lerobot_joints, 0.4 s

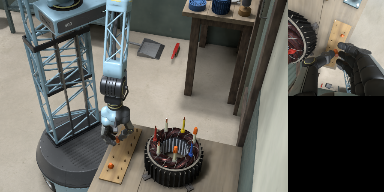R joints -3 53 -19 114 -133 -21 -106, 627 -130 975, 1 0 -100, -62 -79 0, 10, tips 0 -16 175, 30 13 177, 0 17 179, -30 12 177. Torso joints 762. Base. Camera 1484 -677 2140, -57 46 -68, 62 78 1
{"j1.pos": -2.8, "j2.pos": 52.8, "j3.pos": -19.0, "j4.pos": 113.6, "j5.pos": -133.2, "j6.pos": -20.8, "j7.pos": -105.5, "grip.pos": 6, "thumb_x.pos": 0.0, "thumb_y.pos": -16.3, "thumb_z.pos": 175.0, "index_x.pos": 30.3, "index_y.pos": 12.9, "index_z.pos": 176.5, "middle_x.pos": 0.0, "middle_y.pos": 16.8, "middle_z.pos": 178.8, "ring_x.pos": -30.3, "ring_y.pos": 11.6, "ring_z.pos": 176.7, "t1.pos": 762.0, "forward.pos": 0.0, "left.pos": 0.0, "turn_left.pos": 0.0}

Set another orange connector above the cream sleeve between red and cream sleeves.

{"j1.pos": -8.7, "j2.pos": 45.7, "j3.pos": -24.1, "j4.pos": 111.7, "j5.pos": -144.2, "j6.pos": -29.8, "j7.pos": -129.8, "grip.pos": 0, "thumb_x.pos": 0.0, "thumb_y.pos": -10.7, "thumb_z.pos": 173.4, "index_x.pos": 30.3, "index_y.pos": 12.7, "index_z.pos": 176.6, "middle_x.pos": 0.0, "middle_y.pos": 8.0, "middle_z.pos": 175.9, "ring_x.pos": -30.3, "ring_y.pos": 11.3, "ring_z.pos": 176.6, "t1.pos": 762.0, "forward.pos": 0.1, "left.pos": 0.0, "turn_left.pos": 0.0}
